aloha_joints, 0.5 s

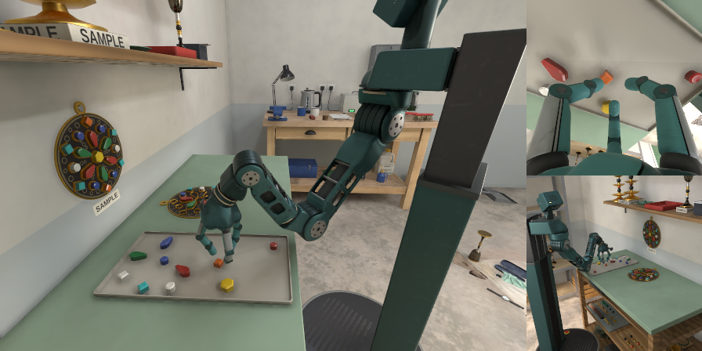R joints -73 36 109 -23 -109 -160, 256 435 54, 0 0 -100, -79 -61 0, 38, tips 0 -27 152, 24 14 153, -23 13 152. Torso joints 511. Base. Camera -153 714 478, 63 -66 -40, -72 -69 0
[-1.275, 0.633, 1.895, -0.406, -1.900, -2.788, 0.26, 0.000, -0.027, 0.152, 0.024, 0.014, 0.153, -0.023, 0.013, 0.152, 0.511, 0.000, 0.000, 0.000]

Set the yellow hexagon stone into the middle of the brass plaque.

[-1.401, 0.657, 1.811, -0.343, -1.832, -2.800, 0.26, 0.000, -0.028, 0.152, 0.024, 0.014, 0.153, -0.023, 0.014, 0.152, 0.511, 0.000, 0.000, 0.000]
